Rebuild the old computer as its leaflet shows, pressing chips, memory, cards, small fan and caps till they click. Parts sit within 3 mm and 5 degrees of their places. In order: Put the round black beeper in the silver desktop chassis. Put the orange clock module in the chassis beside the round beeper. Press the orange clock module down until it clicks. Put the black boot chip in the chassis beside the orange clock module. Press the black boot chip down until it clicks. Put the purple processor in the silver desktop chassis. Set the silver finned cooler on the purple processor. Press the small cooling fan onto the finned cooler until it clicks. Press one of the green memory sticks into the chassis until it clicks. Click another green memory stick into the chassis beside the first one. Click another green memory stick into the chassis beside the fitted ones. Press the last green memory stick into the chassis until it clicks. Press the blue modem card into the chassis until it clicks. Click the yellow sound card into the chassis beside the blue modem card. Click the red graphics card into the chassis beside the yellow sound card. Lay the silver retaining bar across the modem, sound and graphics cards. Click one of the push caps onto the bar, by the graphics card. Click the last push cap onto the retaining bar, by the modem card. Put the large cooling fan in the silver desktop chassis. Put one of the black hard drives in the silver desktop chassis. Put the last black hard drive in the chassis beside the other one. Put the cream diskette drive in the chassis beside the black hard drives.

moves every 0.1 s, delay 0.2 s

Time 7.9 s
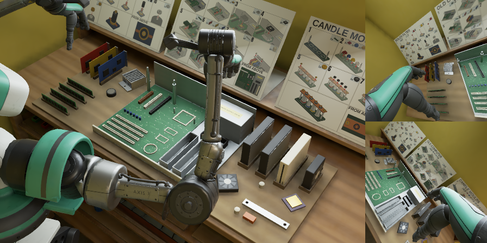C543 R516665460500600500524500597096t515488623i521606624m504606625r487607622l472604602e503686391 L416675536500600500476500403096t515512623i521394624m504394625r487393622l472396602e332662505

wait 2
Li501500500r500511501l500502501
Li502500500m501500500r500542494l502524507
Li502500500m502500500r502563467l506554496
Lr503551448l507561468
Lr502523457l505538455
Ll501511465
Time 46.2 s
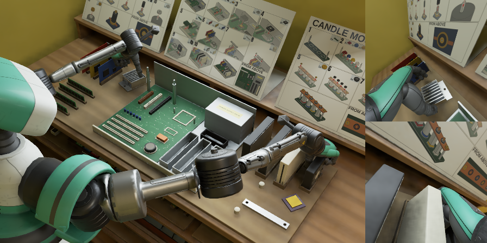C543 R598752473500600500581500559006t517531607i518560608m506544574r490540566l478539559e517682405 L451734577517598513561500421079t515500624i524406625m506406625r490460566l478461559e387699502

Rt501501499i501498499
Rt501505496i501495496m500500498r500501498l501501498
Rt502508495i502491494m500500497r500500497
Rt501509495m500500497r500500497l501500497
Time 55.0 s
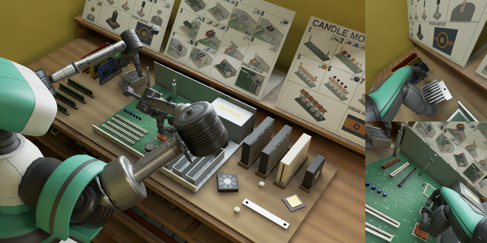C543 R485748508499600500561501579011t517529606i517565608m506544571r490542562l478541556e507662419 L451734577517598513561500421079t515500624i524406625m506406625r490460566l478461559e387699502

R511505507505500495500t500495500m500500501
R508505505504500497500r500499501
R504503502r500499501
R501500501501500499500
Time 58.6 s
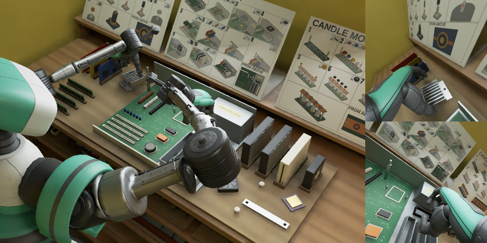C543 R507724497505600506568492573017t517524607i517569608m506544574r490540566l478539559e512659395 L451733577517598513561500421079t515500624i524406625m506406625r490460566l478461559e387699502

Rt500500501i499502502m500500501
Rt501495508i499509511m499501512
Rt500482516i501522517m498514535
Rt501471515i503530513m499537546
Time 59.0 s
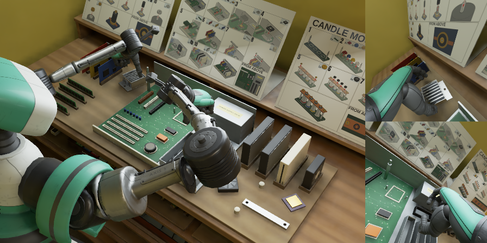C543 R507724497505600506568492573018t517524608i517570609m506544575r490540566l478539559e512658395 L451734577517598513561500421079t515500624i524406625m506406625r490460566l478461559e387699502

Rt498471507i505523505m501557536
Rt499482501i506511500m502542517
Rt498493499i504505499m501526502
Rt499497499m500512499
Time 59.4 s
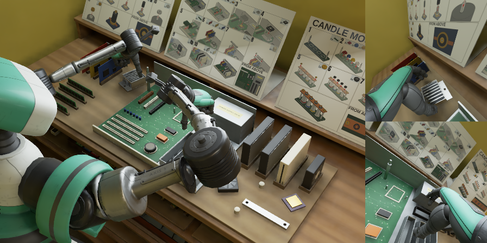C543 R507724497505600506568492573087t517493624i520602625m505588626r490540566l478539559e512658395 L451734577517598513561500421079t515500624i524406625m506406625r490460566l478461559e387699502

hold
hold
hold
hold
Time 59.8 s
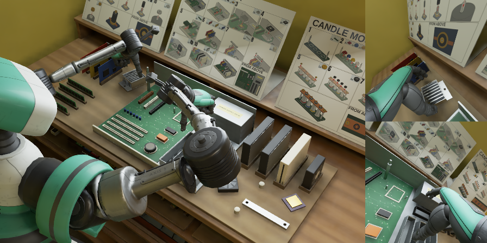C543 R507724497505600506568492573096t516489623i523605624m506606625r490540566l478539559e512658395 L451733577517598513561500421079t515500624i524406625m506406625r490460566l478461559e387699502

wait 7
R507495494500501500500t499509502i500494501m500497500
R515490487500503500500t499515502i500488501m500491500
R524485478500504501500t500517501i500485501m500488500
R530484472499505501500t500512500i501488500m500488500
R536484467498506501500t500509500i501489500m500488500e506521465
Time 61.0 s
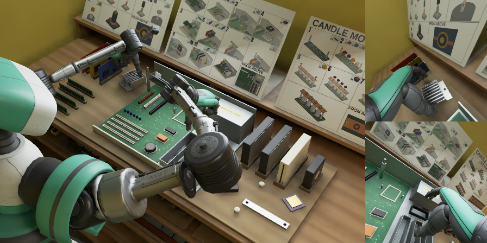C543 R511722494505600506570492571085t515499625i523596625m506600625r490540566l478539559e512659392 L451734577517598513561500421079t515500624i524406625m506406625r490460566l478461559e387699502

R540485465498507501500i500496500m500488500e505524465
R542488463499508501500i500496500m500495500
R543490462499508501500t500501500i499500500
R543493462498507501500t500505500i500497500m501500500
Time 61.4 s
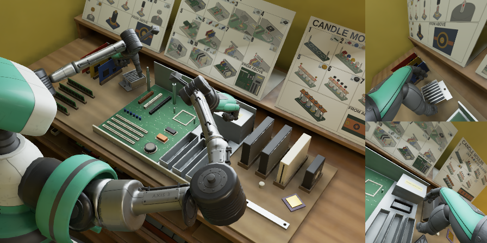C543 R526715481504600504576495565060t515510625i524585626m506585625r490540566l478539559e515667379 L451733577517598513561500421079t515500624i524406625m506406625r490460566l478461559e387699502

R543496462498507501500t500501500i500499500m500498500
R543500463499508500500t500504500i500497500m500497500
R543503462499508500500t500498500i500501500m500498500
R542506462498508501500i500501500
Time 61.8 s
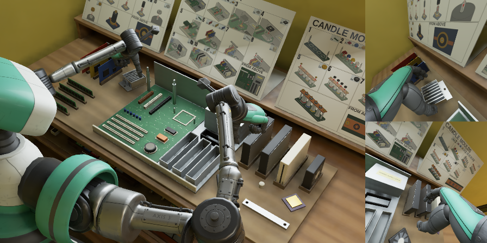C543 R543713466502600502582497557056t515513625i524583625m506584625r490540566l478539559e515678367 L451734577517598513561500421079t515500624i524406625m506406625r490460566l478461559e387699502

R542510463498507501500i500501500
R540516465499507501500
R538523466499507501500
R535531470499506500500
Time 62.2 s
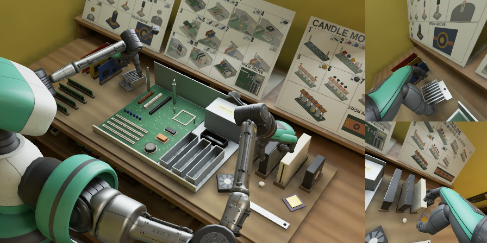C543 R560716451501600501587498548057t515511625i524583625m506583625r490540566l478539559e513690361 L451733577517598513561500421079t515500624i524406625m506406625r490460566l478461559e387699502

R530538474499505500500
R520539482499504500500e495514494
R512535489e496509495
R505526496
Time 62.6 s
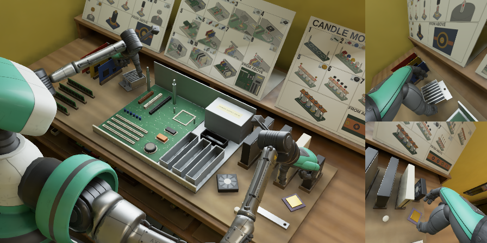C543 R574729439500600500591500541057t515511625i524583625m506583625r490540566l478539559e511701357 L451733577517598513561500421079t515500624i524406625m506406625r490460566l478461559e387699502

R502518498
R500510499
R500505500
hold
